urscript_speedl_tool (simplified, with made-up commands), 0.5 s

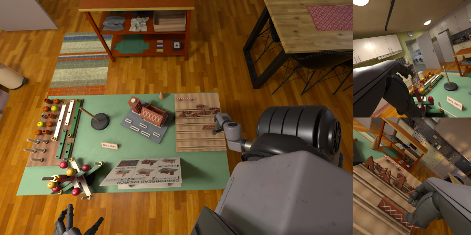R 254 879 298, 0 100 0, -5 0 100, 21, tips 15 29 124, 22 65 125, 5 65 125, -11 40 66, -27 37 60. L -324 607 -136, -28 82 50, 79 49 -37, 96, tips 15 12 123, 26 -105 124, 5 -106 125, -16 -106 122, -40 -102 103. Base. Head -59 69. Camera 1001, 0 93 36, 100 0 0

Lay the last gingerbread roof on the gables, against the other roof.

right: speedl(in_tool([-0.001, -0.001, 0.038, 0.00, 0.00, 0.00]), a=5)
right: rq_move(202)
right: set_thumb([0.000, 0.000, 0.000])
right: set_index([-0.001, -0.002, 0.001])
right: set_middle([0.000, 0.000, 0.002])
right: set_ring([0.000, 0.000, 0.000])
right: set_little([0.000, 0.000, 0.000])
left: speedl(in_tool([0.000, 0.000, 0.000, 0.00, 0.00, 0.00]), a=5)
left: rq_move(0)
left: set_thumb([0.000, 0.000, 0.000])
left: set_index([0.000, 0.000, 0.000])
left: set_middle([0.000, 0.000, 0.000])
left: set_ring([0.000, 0.000, 0.000])
left: set_little([0.000, 0.000, 0.000])
set_base([0.000, 0.000, 0.000])
set_head([0.00, 0.00])
